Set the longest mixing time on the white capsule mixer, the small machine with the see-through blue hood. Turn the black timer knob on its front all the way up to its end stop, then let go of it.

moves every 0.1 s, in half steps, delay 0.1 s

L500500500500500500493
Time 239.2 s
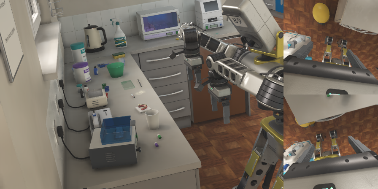C522 R539654645500600500482500598110e543612716 L554663576500600500481500598110e583617511

L480506503504500504500
L449516507510498509490
L423528510517496515500
L405534512521496519488
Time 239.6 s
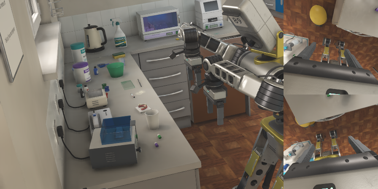C522 R539654645500600500482500598110e543612716 L547666577496600505481494598093e582619511

L397536516523494521500e484532499
L395536518525494523488e484528503
L395538520525494525500
L397538520526494528487
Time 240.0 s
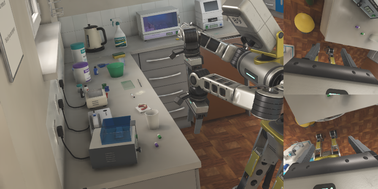C522 R539654645500600500482500598110e543612716 L525674581480596522479474594069e579626511

L401538520528494528500
L407538521528494528488
L415538523528494528500
L420536523528494528500
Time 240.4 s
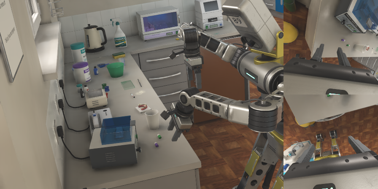C522 R539654645500600500482500598110e543612716 L504682586461584539482452586044e575636512

L426534524528494528500
L434532524528494528500
L442532527528492528500
L446532525528492528500
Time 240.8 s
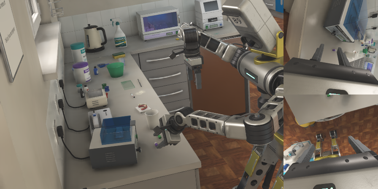C522 R539654645500600500482500598110e543612716 L489690591445565553490432573044e572647513

L459528522525494523500
L473520518519496519500
L485512513513498513500
L492506506508498506500
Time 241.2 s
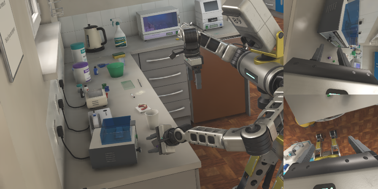C522 R539654645500600500482500598110e543612716 L481696596434546559499421561044e571657516

hold
hold
L498502502502500500500
L488512507508500500500
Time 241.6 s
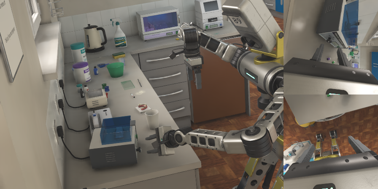C522 R539654645500600500482500598110e543612716 L480696596433544560500419559044e571660517

L477522515514500501500
L471526520516500501500
L469524522518498501500
L469520522518498501500
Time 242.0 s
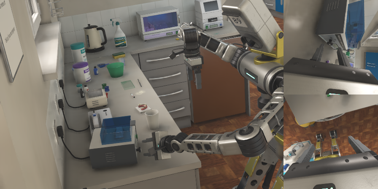C522 R539654645500600500482500598110e543612716 L475700600433537564500413550044e568661521

L473516520518500499500
L479512515512500501500
L485506511
L494504508
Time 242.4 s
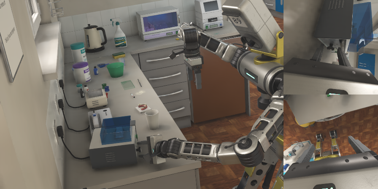C522 R539654645500600500482500598110e543612716 L470704604432530567500409540044e568675528

hold
hold
L500498500500500500475
hold
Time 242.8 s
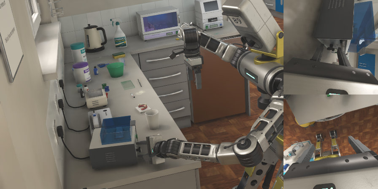C522 R539654645500600500482500598110e543612716 L470704605432530567500409541044e567676530

L498500500
hold
hold
L498500500500500500494
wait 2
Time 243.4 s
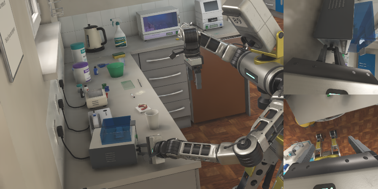C522 R539654645500600500482500598110e543612716 L470704605432530567500409541023e567676530

L498500502486500499500
L498500502474500498500
L500500502470500498500e466412496
L500500502472500500500
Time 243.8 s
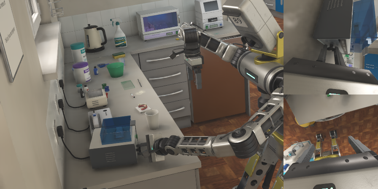C522 R540654645500600500482500598110e543612716 L470704605433539563499414552023e563666528

L500500502472500500500
L500502502466500500500
L500500500462500500500e483478515
L500500500462502498500
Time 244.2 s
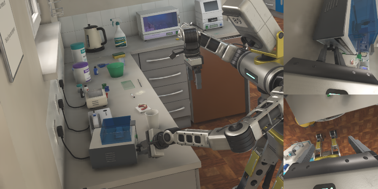C522 R539654645500600500482500598110e543612716 L470704604432552552499429571023e561661529

L500502500462502498500
L500502500460500500500
L500502500460500500500
L500502500460500500500
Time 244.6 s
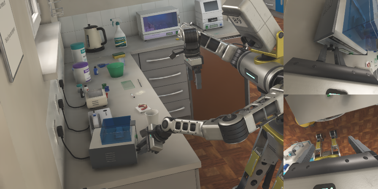C522 R539654645500600500482500598110e543612716 L470705604432565534499453588023e557655534

L500502500460500500500
L500502500462500498500
L500502500462500498500
L500502500460500498500
